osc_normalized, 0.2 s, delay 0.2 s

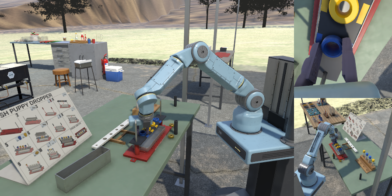R 636 72 95, -4 -26 -96, -100 9 1, 33. Camera 798 1012 596, -17 -93 -33, -98 19 -2

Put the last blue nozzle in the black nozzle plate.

[0.000, 0.000, -0.003, 0.000, 0.000, 0.000, -0.22]
